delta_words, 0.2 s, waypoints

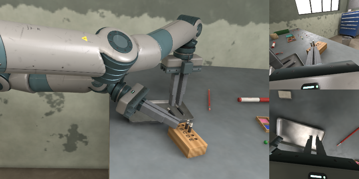R 187 459 800, 1 100 -5, 94 0 34, 16. L 162 444 648, 89 24 -39, -40 0 -91, 3. Camera 493, 5 47 88, 100 -10 0

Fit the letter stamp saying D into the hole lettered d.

R right 11 down 2 away 9 tipaway 5 tipleft 2 L down 8 away 2 tipleft 1 open 3
